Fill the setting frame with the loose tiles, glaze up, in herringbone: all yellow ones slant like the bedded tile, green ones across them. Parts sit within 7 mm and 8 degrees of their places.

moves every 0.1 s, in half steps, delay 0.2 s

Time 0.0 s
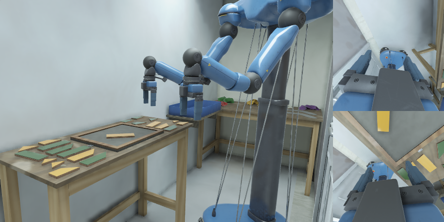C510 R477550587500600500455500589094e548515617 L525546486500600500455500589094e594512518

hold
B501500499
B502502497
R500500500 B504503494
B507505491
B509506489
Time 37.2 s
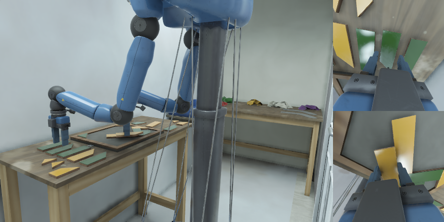C510 R448587560500600500476500597049e523549581 L378588518501600500415500553056e454546500

hold
hold
hold
R503500501 L500502500500500500504
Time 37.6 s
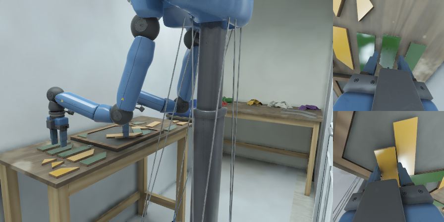C510 R447587560500600500477500597049e522548580 L377588516500600500415500552056e454546500

R503502501 L500504500
R500504500 L500508500
R500506500 L500512500
R500508500 L500514500
R501508502 L500514500
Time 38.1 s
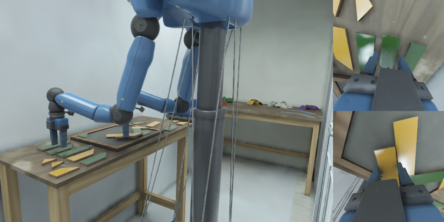C510 R448588560500600500477500597049e522548580 L377590516501600500415501552060e454546500

R504506503 L500514500
R506504504 L500512500
R506502504 L500508500
R506500504500500500510 L501506502501500502479
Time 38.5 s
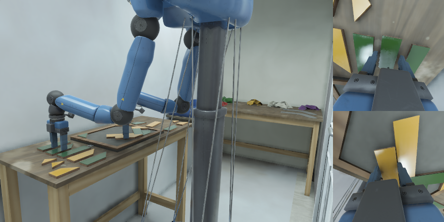C510 R448590560500600500477500597049e523549581 L377593516501600500415501552060e454546499

R504500503500500500508
L500500500500500500500
hold
hold
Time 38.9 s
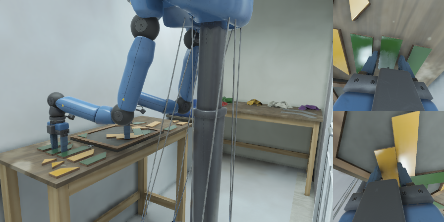C510 R449590561500600500477500597057e524549581 L377594517500600500415500552060e455546499

hold
R500498500 L500498500
R502494499 L500492500
R503490501500500500505 L500482500
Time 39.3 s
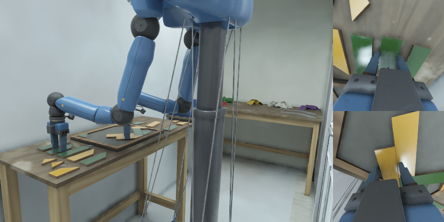C510 R449590561500600500477500597057e524549581 L377594516500600500415500552049e454546499

R506484508500496500500 L501472502500502500500
R512480516500494500500 L503466505500508500500
R523478529500490500500 L503464514500520500500
R533482544500484500500 L503468525500534500500
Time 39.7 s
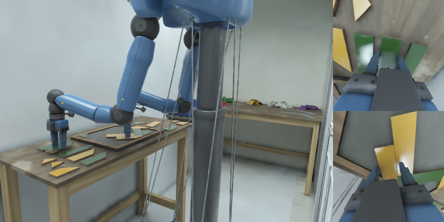C510 R450588562500600500475500597062e524549581 L377590517500600500415500553049e454546499

R543488555500480500500 L506478535500552500500
R545494560500478500500 L507488546500564500500
R548498561500478500500 L507496550500572500500
R549500563500476500500 L508498552500576500500
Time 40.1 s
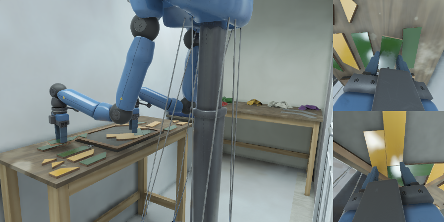C510 R459584574500600500461500592062e534550584 L378584524500600500442500581049e452546502

R549500563500476500500 L508498552500576500500
R549500563502478499500 L508498552502576499500
R547502564502478499500 L506500553502578499500
R547502564502476499500 L506500553500578500500
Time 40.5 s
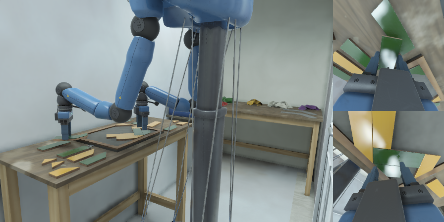C510 R469584588500600499445500584062e546549584 L380584536500600500497500600049e451545506

R547500564502476499500 L508498552500576500500
R547500564500478500500 L508498552500576500500
R549500563501478502500 L508498552500576500500
R549500563503476501500 L505498551500576500500
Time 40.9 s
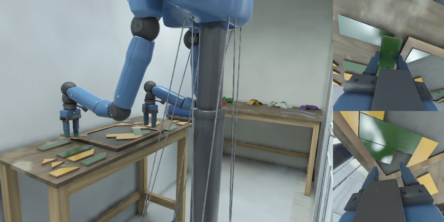C510 R479584600500600499433500574062e552549581 L381584546500600500547500588049e450544509

R546500562502476499500 L506498548502574499500
R542500558502478499500 L505498547502570499500
R535498548502484499500 L506498539500558500500
R525500537502488499500 L505498529500542500500
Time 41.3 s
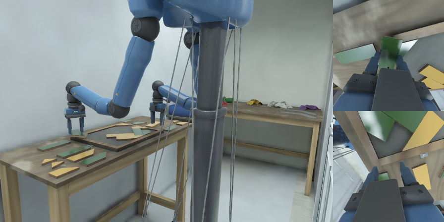C510 R489584613499600499421500561062e555547574 L383584557500600500587500549049e448542514

R515500522502492499500 L502498517501524502500
R507500510 L502498508501512502500
hold
hold
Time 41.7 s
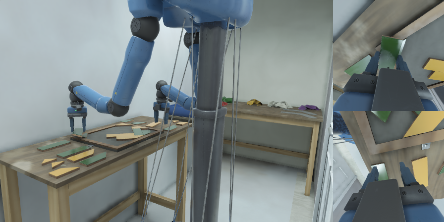C510 R494584620500600500416500554062e553547571 L383584563500600500597500523049e447541517

R500498500
hold
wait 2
B498497500
B493490502
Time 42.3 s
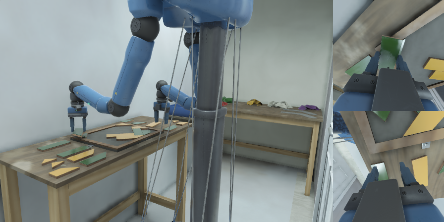C510 R494584621500600500416500554062e553547571 L383584563500600500598500522049e447541517

B486481504
B480473506
B479471506
L508494503 B481474505
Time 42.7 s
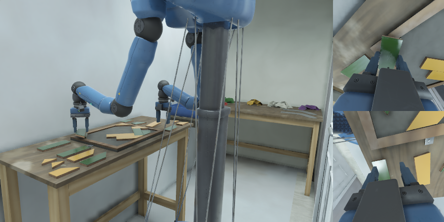C510 R499584622500600500416500554062e557547573 L388585564500600500597500523049e452541518

B487482503
B494492501
hold
hold
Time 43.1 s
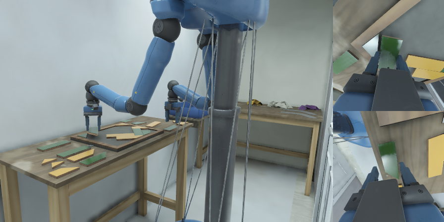C510 R512584628499600500415499553062e571547579 L403583568499600500597501524049e466541523

hold
hold
hold
hold
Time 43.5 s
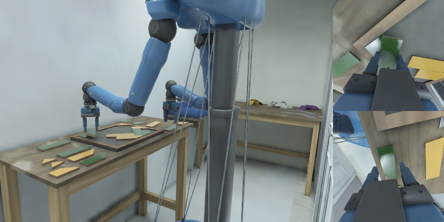C510 R509584626500600500415500553062e570547579 L399585567500600500597500524049e465541522

hold
hold
hold
R499502498
